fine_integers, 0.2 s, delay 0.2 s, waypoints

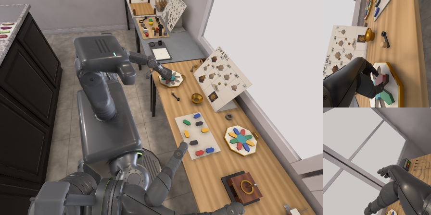R 142 -295 1437, 97 26 3, 26 -97 -2, 96, tips 15 -12 123, 21 106 124, 4 106 125, -13 107 122, -28 104 102. L 464 456 865, 39 29 -87, -59 81 0, 12, tips 15 -28 124, 15 -65 125, 7 -45 62, -10 -42 56, -22 -41 51. Base. Camera 41 -303 1695, 27 51 -82, 92 -38 6
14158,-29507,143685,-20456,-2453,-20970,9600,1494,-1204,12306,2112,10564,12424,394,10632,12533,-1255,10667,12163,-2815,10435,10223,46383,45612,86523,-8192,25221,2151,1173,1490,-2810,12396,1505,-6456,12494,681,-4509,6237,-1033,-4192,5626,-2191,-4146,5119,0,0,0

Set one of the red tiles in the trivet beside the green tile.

14148,-29546,143678,-20452,-2449,-20968,9600,1492,-1200,12307,2112,10562,12425,393,10631,12533,-1256,10666,12164,-2816,10434,10224,46391,45650,85678,-8279,25199,2189,0,1610,-3956,12110,1741,-5408,12235,681,-4511,6229,-1054,-4212,5615,-2121,-4065,5170,-38,-5,-1
